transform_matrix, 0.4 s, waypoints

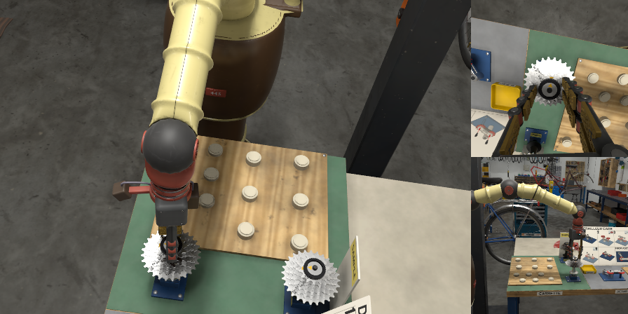R 825 -31 155, 1 1 -100, -98 -21 -1, 49. Base. Camera 1315 48 1023, -64 2 -77, -8 99 10
matrix: 0.207 -0.978 0.005 0.825 -0.978 -0.207 0.006 -0.031 -0.005 -0.006 -1.000 0.155; gripper: 0.049
base: 0.000 0.000 0.000

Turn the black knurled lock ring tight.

matrix: 0.703 -0.712 0.002 0.825 -0.712 -0.703 0.004 -0.031 -0.002 -0.004 -1.000 0.155; gripper: 0.009
base: 0.001 0.000 0.000
